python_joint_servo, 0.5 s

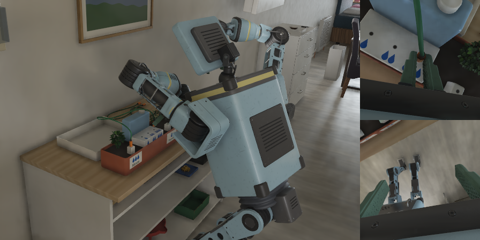R joints 7 134 57 113 -42 95 -125, 362 -236 386, 0 0 -100, 0 -100 0, 110. L joints 144 13 -113 124 -104 91 -40, 448 88 156, 54 31 -78, 50 -86 1, 12. Torso joints 389. Base. Camera -749 1270 905, 61 -69 -40, -73 -68 5
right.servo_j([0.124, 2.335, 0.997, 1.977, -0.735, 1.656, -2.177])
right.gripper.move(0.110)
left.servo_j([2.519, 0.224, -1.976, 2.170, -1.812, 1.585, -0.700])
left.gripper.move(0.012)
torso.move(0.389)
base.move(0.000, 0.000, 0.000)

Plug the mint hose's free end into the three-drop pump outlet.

right.servo_j([0.121, 2.338, 0.997, 1.972, -0.736, 1.655, -2.179])
left.servo_j([2.481, 0.215, -2.010, 2.165, -1.859, 1.572, -0.679])
left.gripper.move(0.000)
